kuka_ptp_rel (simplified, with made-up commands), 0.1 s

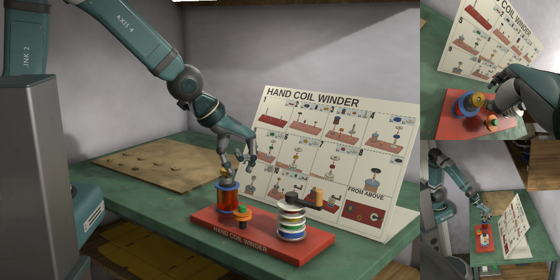R joints 68 1 137 5 0, 231 -385 124, 0 0 -100, 37 -93 0, 13, tips 8 30 122, 15 73 125, 6 43 74. Torso joints 608. Base. Camera -766 -463 495, 95 13 -29, 13 -99 -4

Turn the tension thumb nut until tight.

PTP_REL {A1 -0.83, A2 -0.23, A3 0.32, A4 -0.10, A5 0.03}
GRIP(25.2)
SET_thumb({thumb_x -1.4, thumb_y -2.1, thumb_z -0.1})
